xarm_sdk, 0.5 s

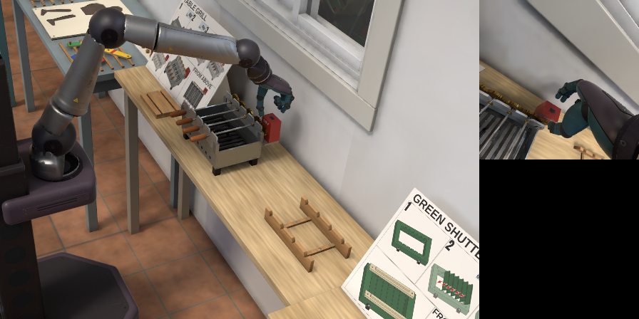R 646 -158 186, 1 0 -100, 100 -1 1, 52, tips 14 14 124, 24 81 125, 7 81 126, -10 41 64, -22 39 59. Base. Camera -275 -1458 1171, 43 68 -59, 87 -48 8
arm.set_servo_cartesian([646.3, -158.2, 186.5, 179.6, 0.2, 89.5])
arm.set_gripper_position(461)
arm.move_thumb(14.4, 13.6, 124.4)
arm.move_index(24.2, 80.7, 125.2)
arm.move_middle(6.6, 80.7, 125.6)
arm.move_ring(-9.9, 40.8, 64.2)
arm.move_little(-21.6, 39.1, 58.8)
base.move(0.0, 0.0, 0.0)

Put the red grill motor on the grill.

arm.set_servo_cartesian([549.8, -138.4, 232.3, 179.7, 0.2, 89.5])
arm.set_gripper_position(549)
arm.move_thumb(14.5, 8.1, 124.3)
arm.move_index(24.1, 85.1, 125.0)
arm.move_middle(6.6, 85.3, 125.5)
arm.move_ring(-9.9, 39.8, 66.4)
arm.move_little(-21.4, 39.2, 59.8)
base.move(0.1, 0.0, 0.0)
